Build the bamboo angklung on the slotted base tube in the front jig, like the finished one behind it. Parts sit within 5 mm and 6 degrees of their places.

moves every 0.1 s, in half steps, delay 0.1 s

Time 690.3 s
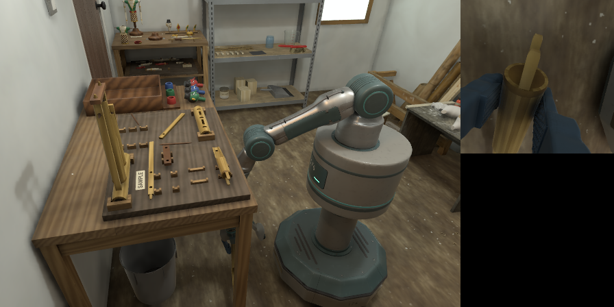C535 R517801476522597501597478495036e529647478

hold
hold
R501496502498500499500
hold
R503494505495502496500
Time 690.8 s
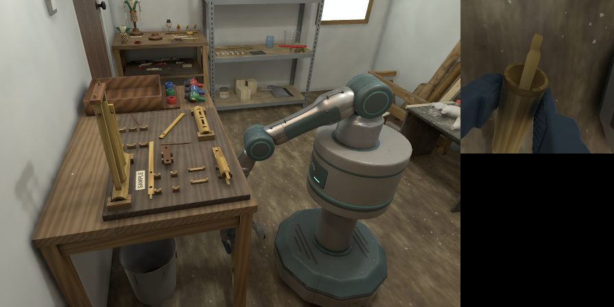C535 R517801477523597501597477495036e529647478

R504492507493502496500
R505492510491502495500
R507490512489504495500
R508488515486504492500
R510484517484504491500
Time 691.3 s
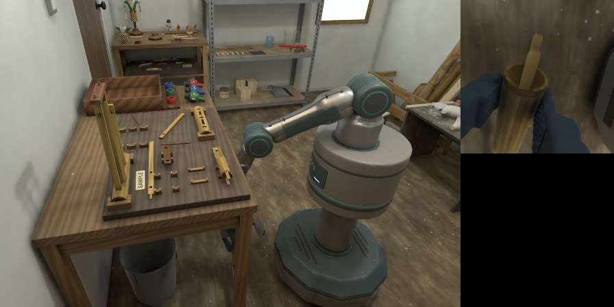C535 R518800479526596494596473495036e529647483

R511484518482504491500
R511482518481504493500
R512480516481502493500
R512478516481500493500
R514476517481500494500
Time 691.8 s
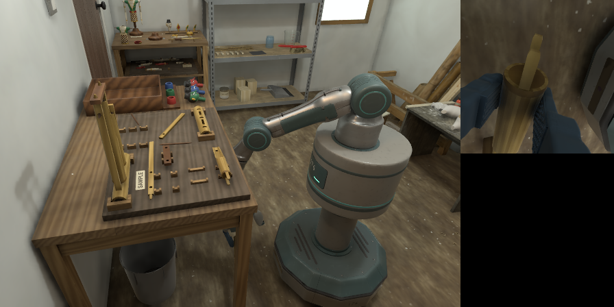C535 R521796483533592478594465497036e530647494

R514474517483500495500
R515472515483500495500
R515470513483498495500
R519468514482496497500
R519466514482496497500
